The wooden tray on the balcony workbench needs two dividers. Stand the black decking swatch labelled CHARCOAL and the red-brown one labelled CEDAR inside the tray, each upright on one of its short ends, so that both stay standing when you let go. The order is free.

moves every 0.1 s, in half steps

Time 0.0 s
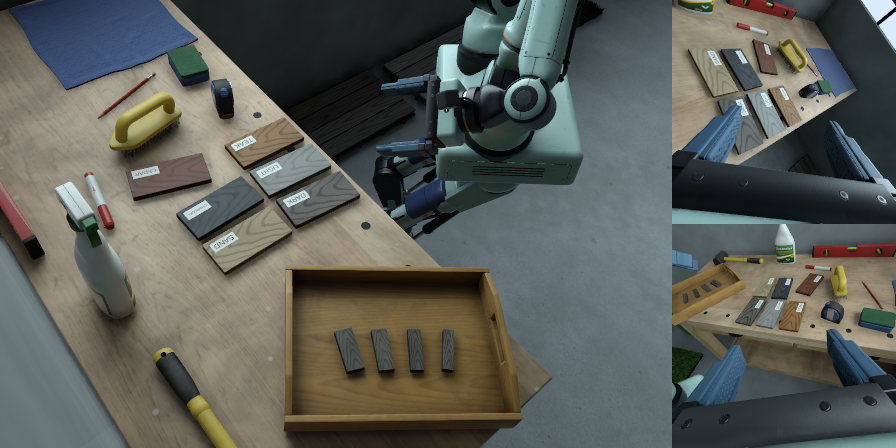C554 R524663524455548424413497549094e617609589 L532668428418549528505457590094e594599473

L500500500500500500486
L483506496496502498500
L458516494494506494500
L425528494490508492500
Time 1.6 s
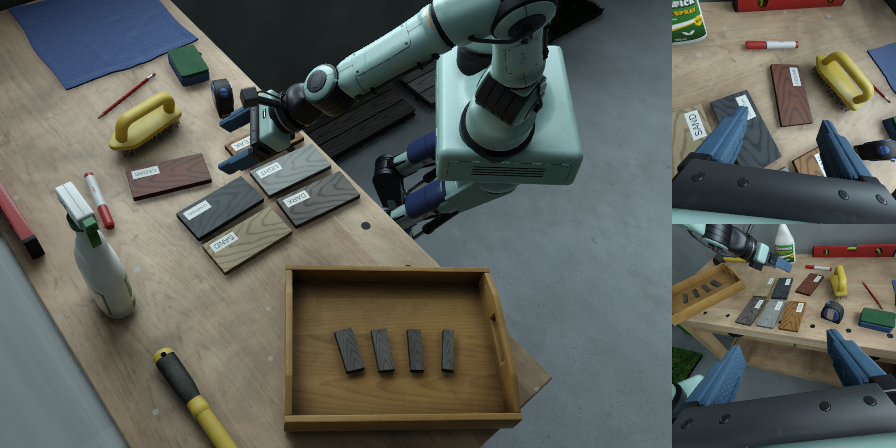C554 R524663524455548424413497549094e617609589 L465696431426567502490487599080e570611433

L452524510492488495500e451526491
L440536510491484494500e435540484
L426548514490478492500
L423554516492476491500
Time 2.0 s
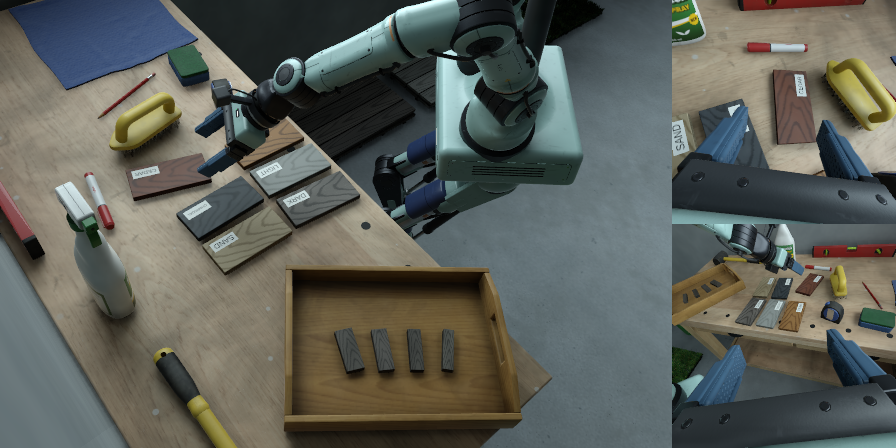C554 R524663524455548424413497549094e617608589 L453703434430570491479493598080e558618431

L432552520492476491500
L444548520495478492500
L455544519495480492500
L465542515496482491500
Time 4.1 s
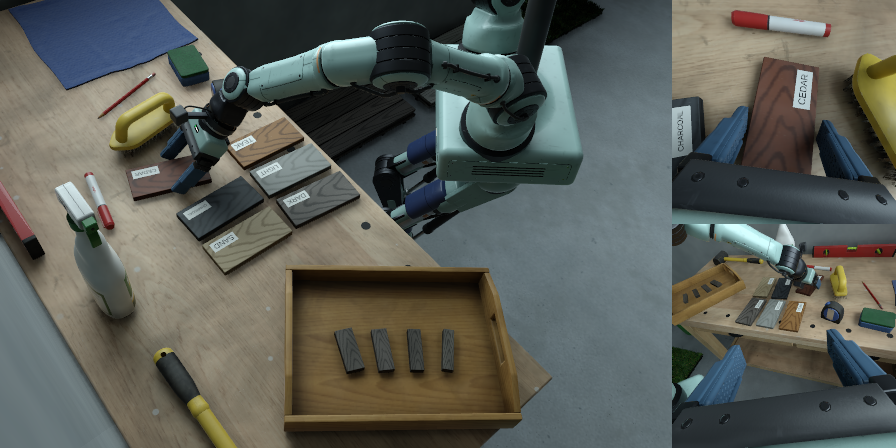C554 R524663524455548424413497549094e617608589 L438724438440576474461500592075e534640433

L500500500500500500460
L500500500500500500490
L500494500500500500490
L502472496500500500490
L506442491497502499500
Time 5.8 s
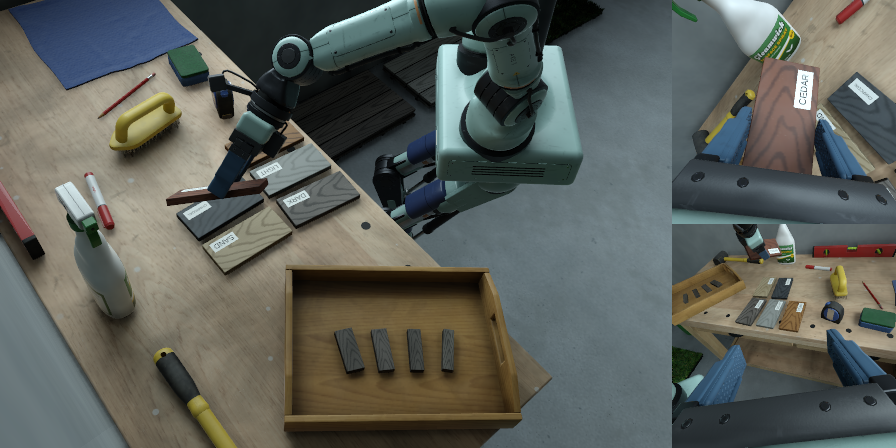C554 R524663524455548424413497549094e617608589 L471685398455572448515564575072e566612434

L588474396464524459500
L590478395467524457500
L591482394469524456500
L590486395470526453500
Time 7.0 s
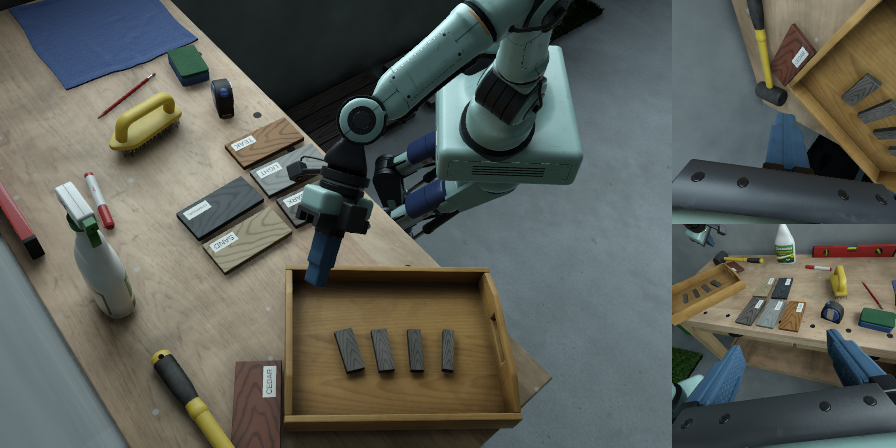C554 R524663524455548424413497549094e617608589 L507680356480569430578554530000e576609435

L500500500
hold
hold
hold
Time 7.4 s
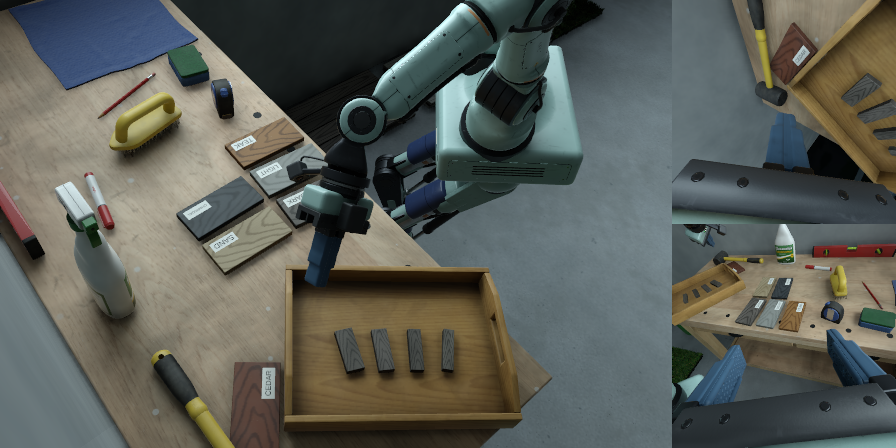C554 R524663524455548424413497549094e617608589 L507680356480569430578554531000e576609435

L496504493505490508500
L490510485509478518500
L485516476514464529500
L480520472517456534500
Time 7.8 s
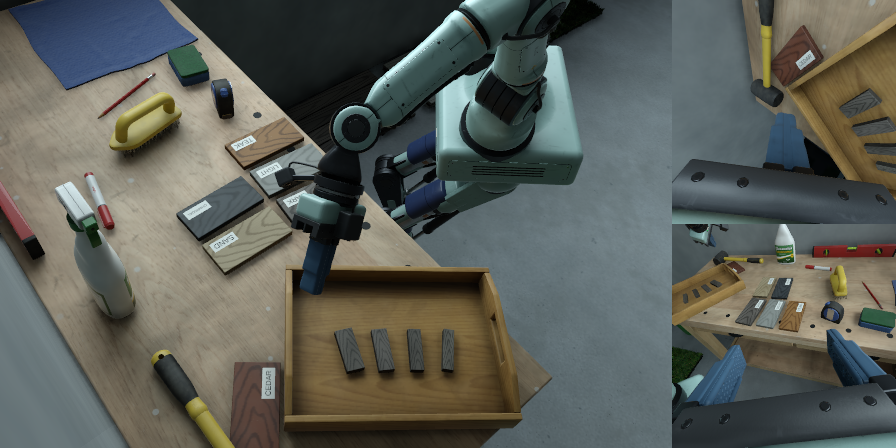C554 R524663524455548424413497549094e617608589 L505682353482570431565561545000e573610432

L478524469521448541500
L475530468522444545500
L474534467523440547500
L474536467522440545500
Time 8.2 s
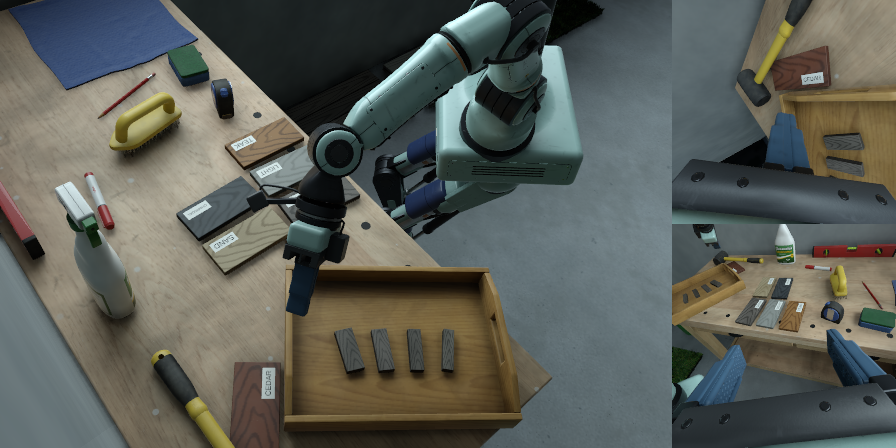C554 R524663524455548424413497549094e617608589 L501688347485576436525565571000e567616426

L474538467522440545500
L472542468522440545500
L473544470522438545500
L473546470524438544500
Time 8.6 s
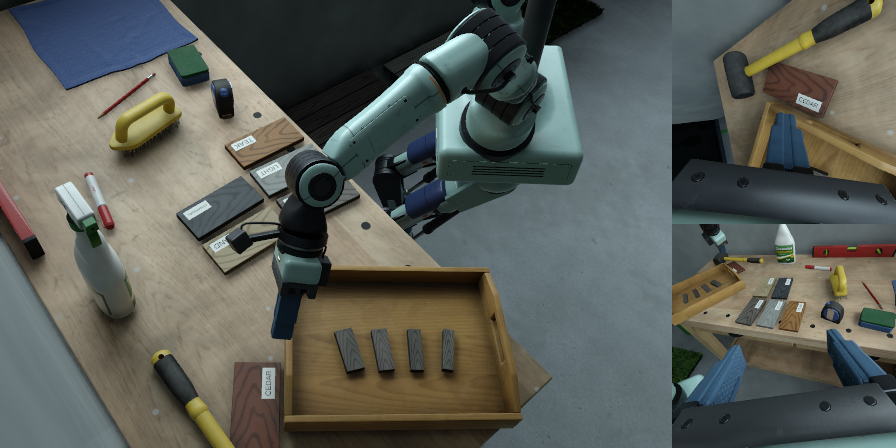C554 R524663524455548424413497549094e617608589 L496695341487580442477554581000e561625420

L472548471524438544500
L472552471523438543500
L470554472523438543500
L469556474523438543500
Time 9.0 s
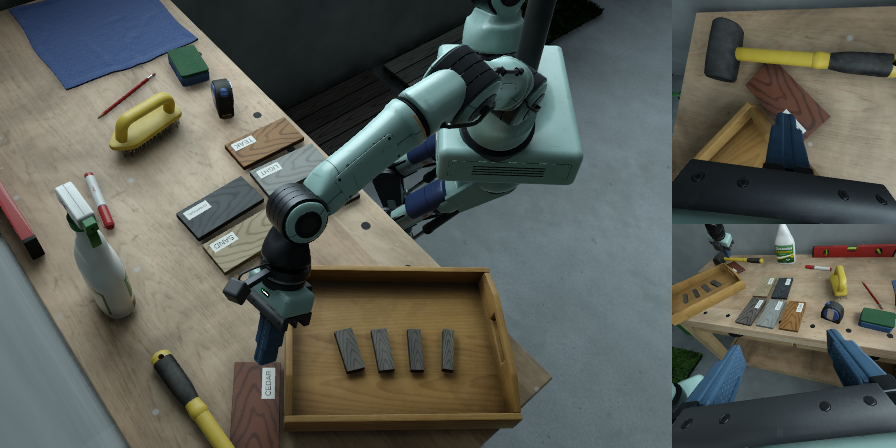C554 R524663524455548424413497549094e617608589 L490705336486585449434530569000e554636414

L470556476523442540500e482572464
L473554480521446536500e488572463
L478546481518454529500e492568469
L483536485515464524500
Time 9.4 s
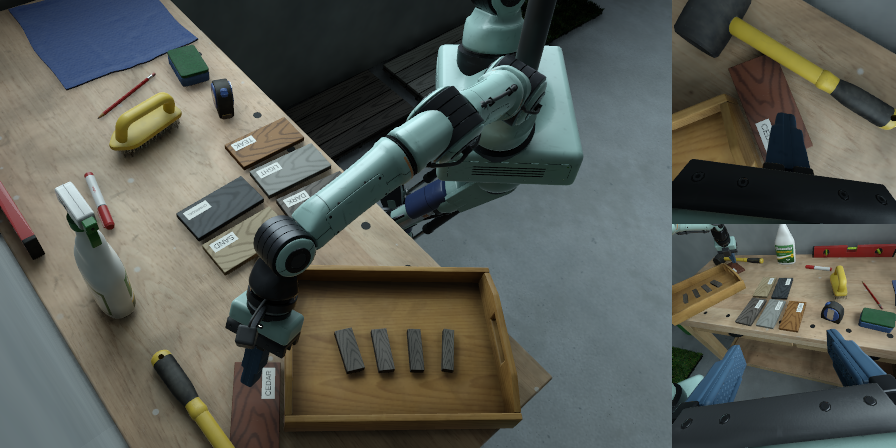C554 R524663524455548424413497549094e617609589 L486714332483588456411505545000e551649407

L489522490509478513500
hold
L498502501499498503500
hold
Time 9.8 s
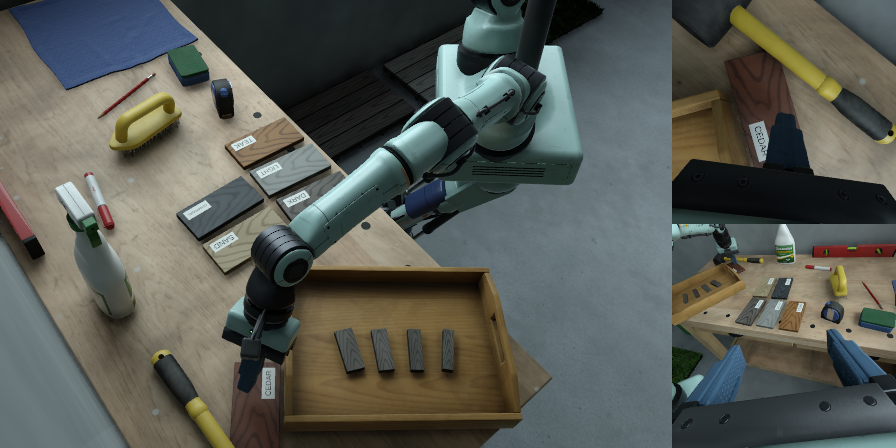C554 R524663524455548424413497549094e617609589 L485716331482588457408500539000e550653406

hold
hold
L498510501
L499520503
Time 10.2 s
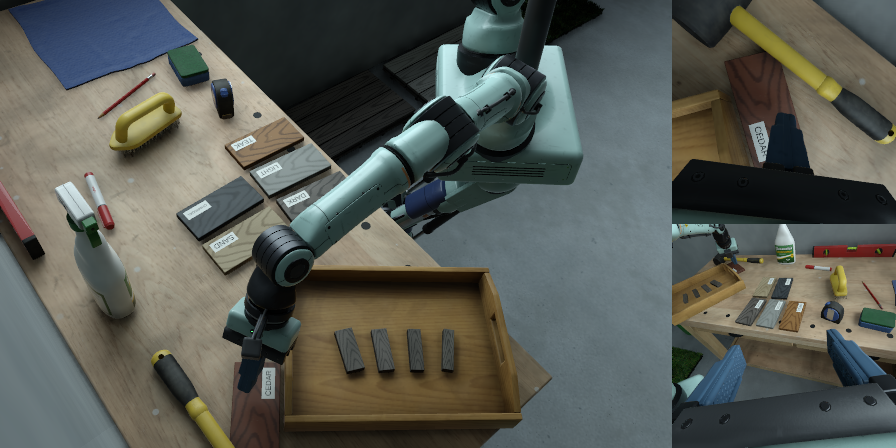C554 R524663524455548424413497549094e617609589 L485717331481588457408500539000e551652406

L500528504
L499526503
L501522502
L499516503
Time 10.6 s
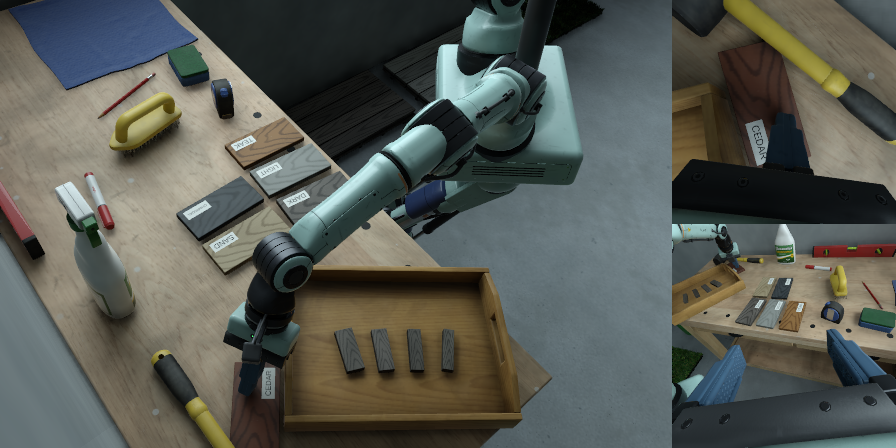C554 R524663524455548424413497549094e617609589 L485722332481588457408500539000e550654406

L496510512
L492504524
L485506540
L485506547
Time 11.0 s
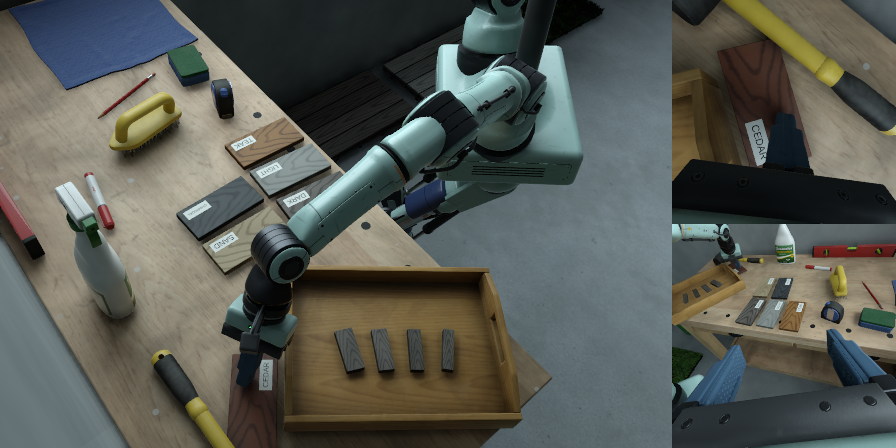C554 R524663524455548424413497549094e617609589 L483722336481588456408500539000e550651407

L483506551
L483506551
L482506550
L480506551
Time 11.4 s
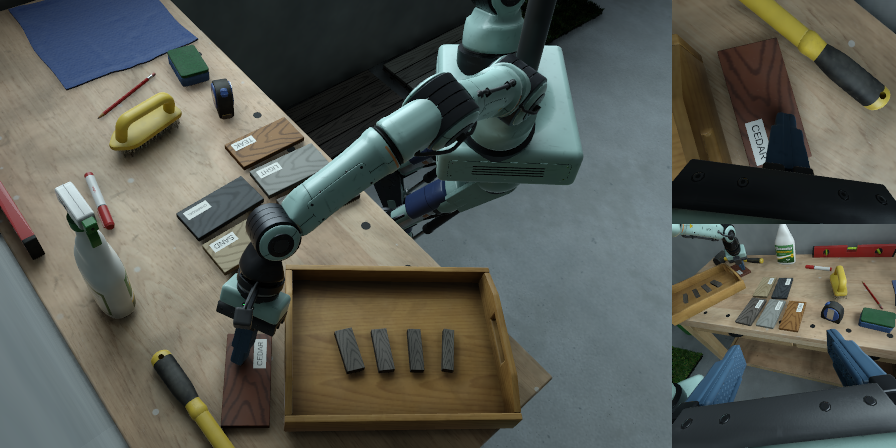C554 R524663524455548424413497549094e617609589 L480722345481588456408500539000e549646411

L480506551
L480506551
L481506548
L481504545
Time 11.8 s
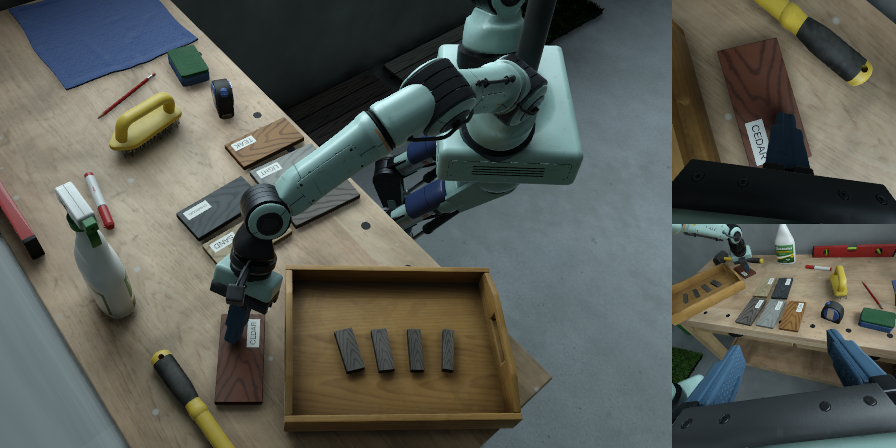C554 R524663524455548424413497549094e617609589 L477722354481588456408500539000e548642414

L484504539
L489504531
L493498519
L497490509
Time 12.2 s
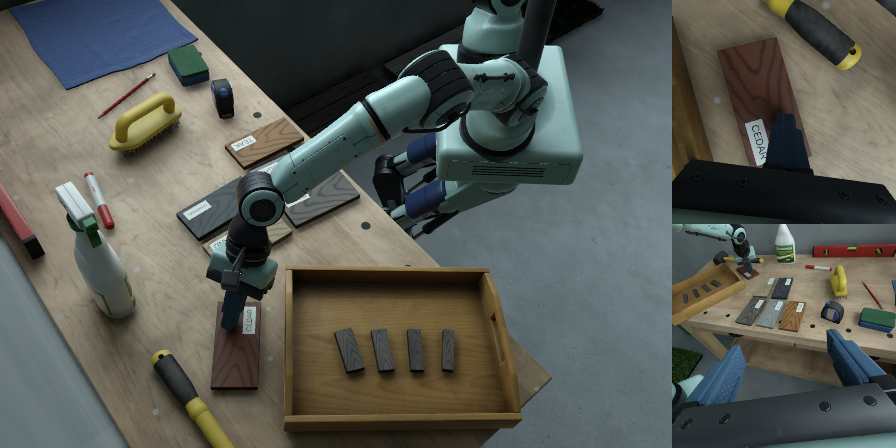C554 R524663524455548424413497549094e617609589 L475722359482588456408500539000e546641417

L498472504
L498460501
L500468500
hold
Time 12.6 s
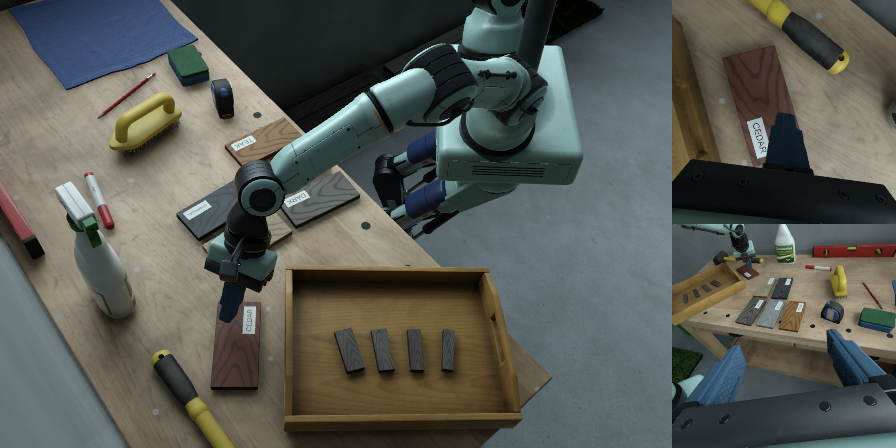C554 R524663524455548424413497549094e617609589 L475716359481588457408500539000e547639417

hold
hold
L505492492496490500540
L509488485491480501540
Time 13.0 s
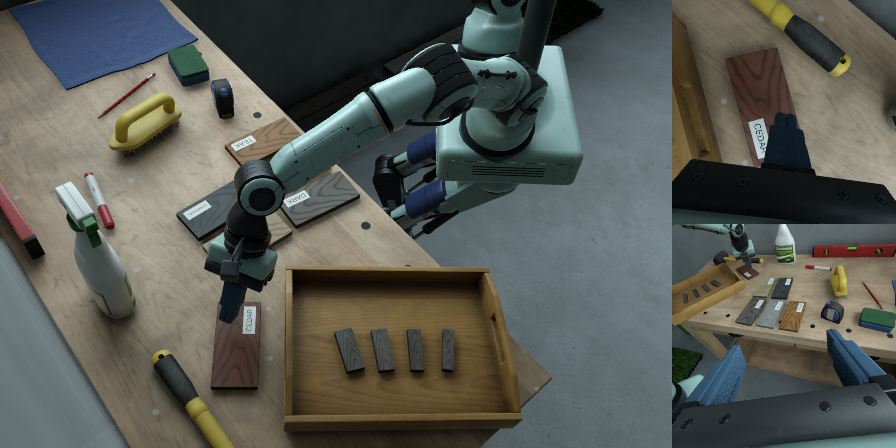C554 R524663524455548424413497549094e617609589 L475715358483588455407500536016e547639418

L513488480485468503540
L515494479481460503540
L514500481479456504540
L511506484479456504518
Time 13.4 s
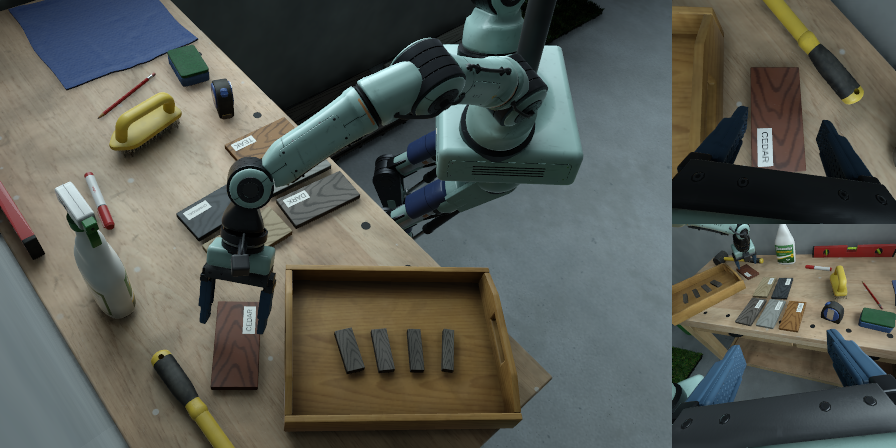C554 R524663524455548424413497549094e617609589 L478714354494581442401501512088e544639421

L510514489483464504500
L506522491487472501500
L506530494
L503536498
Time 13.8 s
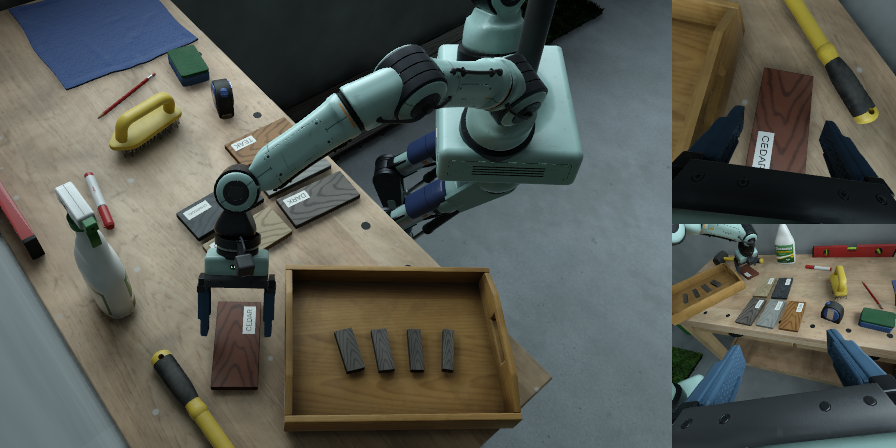C554 R524663524455548424413497549094e617609589 L479719353503577436400500496088e538644423

L502534499
L500530500500500500500
hold
L500506500
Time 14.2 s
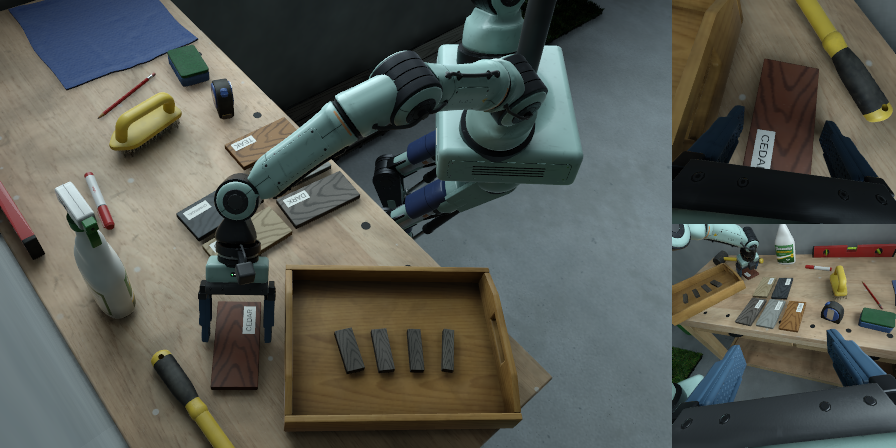C554 R524663524455548424413497549094e617609589 L479723353503577436400500496088e537647423

hold
hold
L500500500500500500460
L500500500500500500460
L500500500500500500460
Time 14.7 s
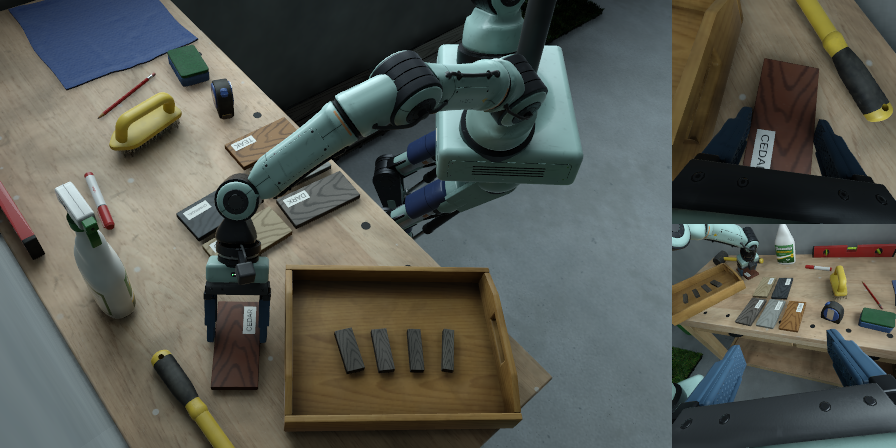C554 R524663524455548424413497549094e617609589 L479723353503577436400500496072e537647423

L500500500500500500490
L502484499500500500490
L503456498500500500490
L507426496500504496500
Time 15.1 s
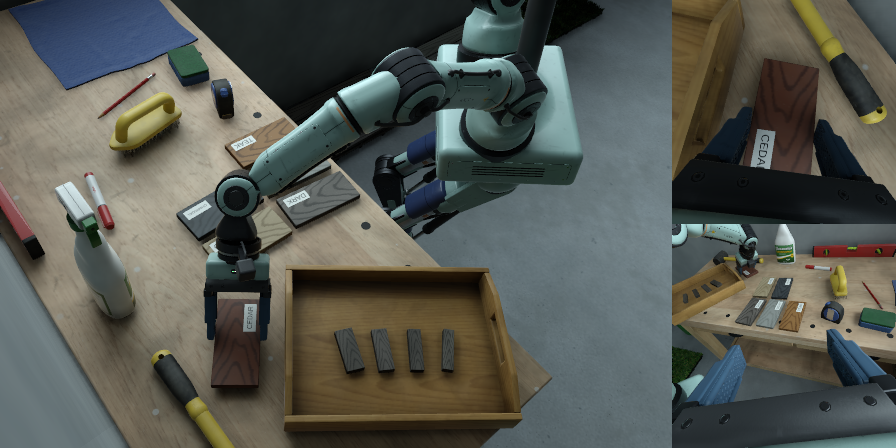C554 R524663524455548424413497549094e617609589 L479719353503577436400501496072e538646423

L513406494500514488500
L520406494498526478500
L525414491498538468500
L528428489497546459500
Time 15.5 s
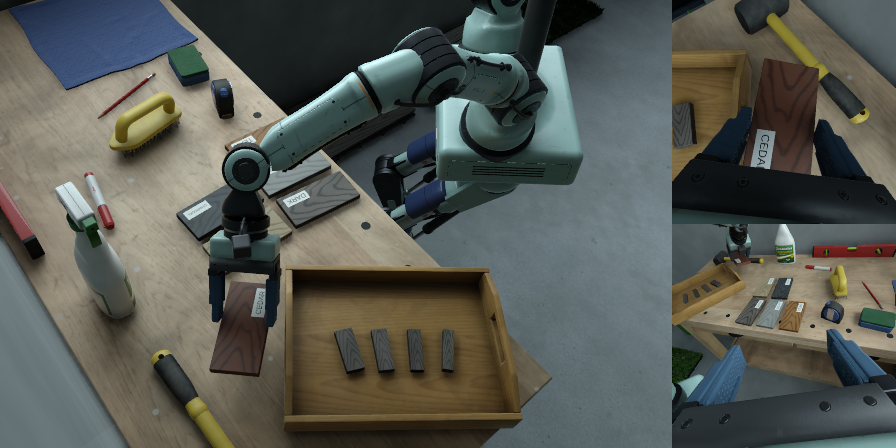C554 R524663524455548424413497549094e617609589 L483703351503576435402516514072e543637424

L532434487499554453500
L536440486498558449500
L540444484499560446500
L541450483498558444500
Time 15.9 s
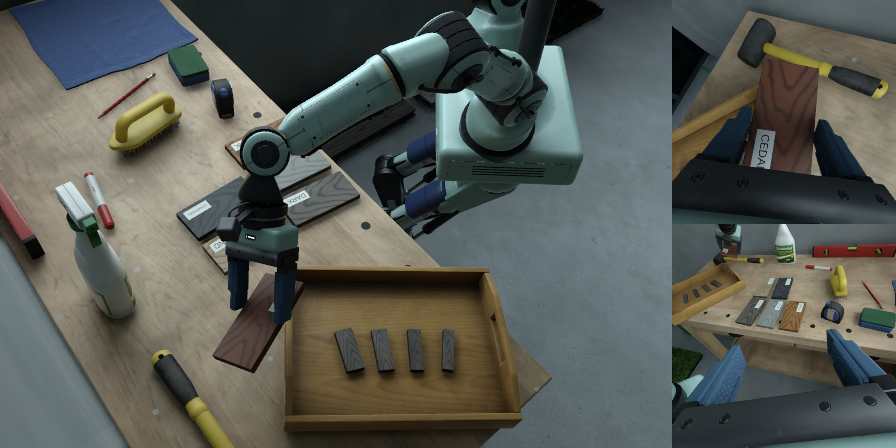C554 R524663524455548424413497549094e617609589 L490692349503574433424545547072e550630424

L545454481498558444500
L547460481498558444500
L551464479498558444500
L552470481497558443500
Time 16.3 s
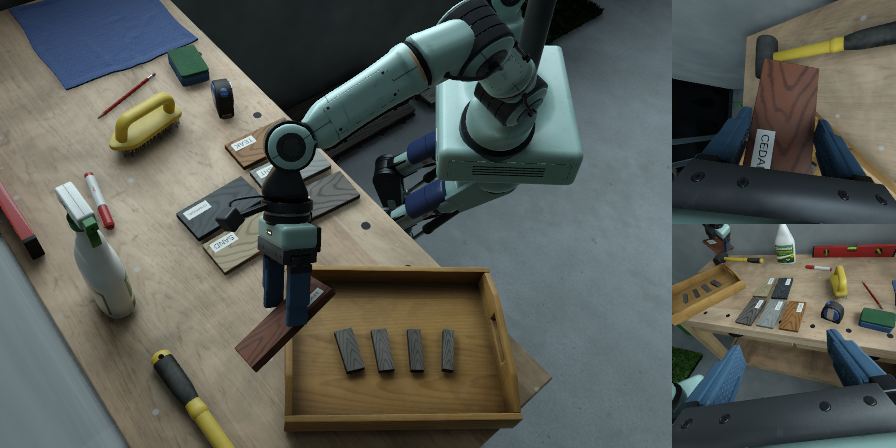C554 R524663524455548424413497549094e617609589 L499685345503572431465566567072e557624424

L552474481498558442500
L552478481498556442500
L551482479499556443500
L551486479498556442500
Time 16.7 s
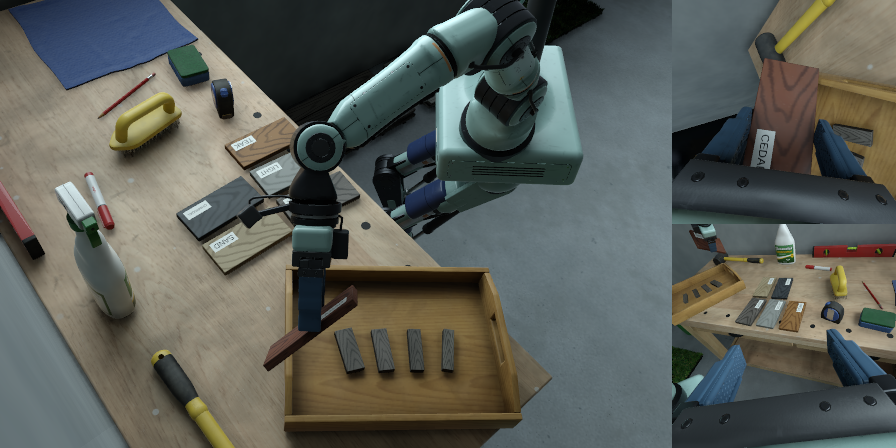C554 R524663524455548424413497549094e617609589 L508681341504570428516570569072e563619425

L551490479500556441500
L549494483500556441500
L546498482500554441500
L544502484497554440500
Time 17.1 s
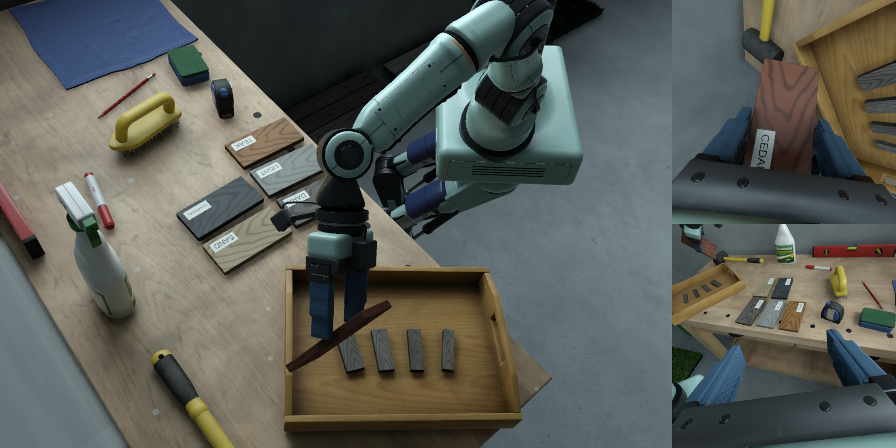C554 R524663524455548424413497549094e617609589 L517680338504568427563555555072e568616427

L541506483499554439500
L538510485499554439500
L535512487500552441500
L531518489499548443500
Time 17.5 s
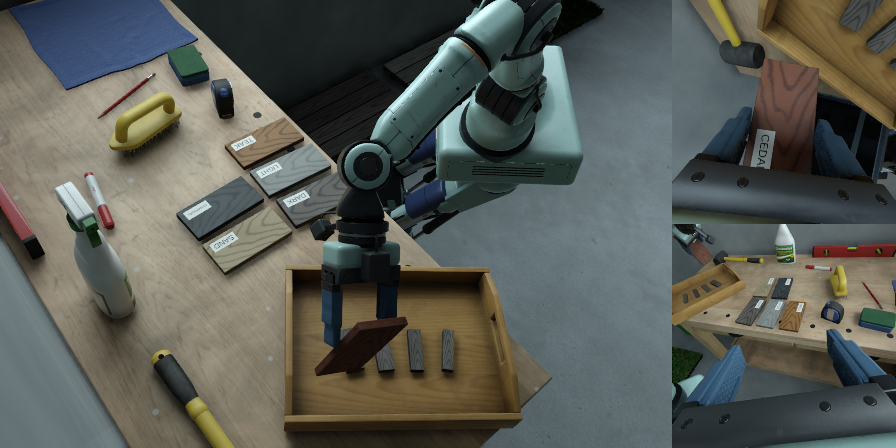C554 R524663524455548424413497549094e617609589 L524682335505566425593524527072e570614427

L525520491499542451500
L519526493500532462500
L516532495500522474500
L509530496499514484500
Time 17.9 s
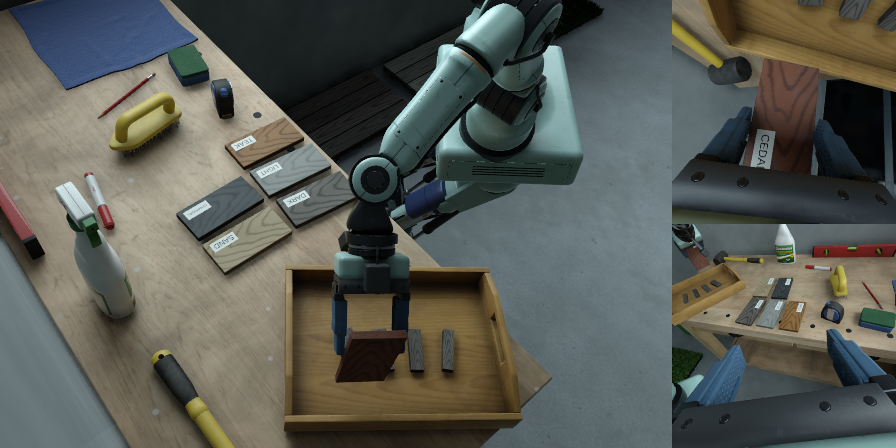C554 R524663524455548424413497549094e617609589 L527687334505565424600502508072e571615427

L506520498
hold
hold
hold
L498522501
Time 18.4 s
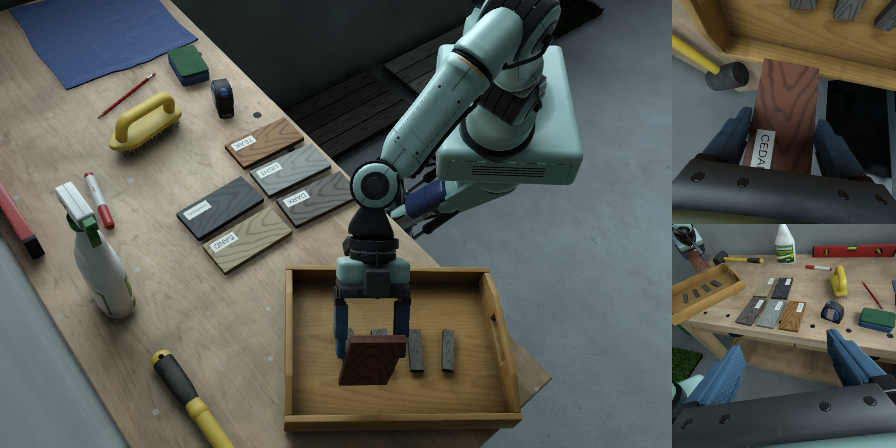C554 R524663524455548424413497549094e617609589 L528689334505564423600500506072e570615426

L498544501
L500560500
L502556499
L500546500
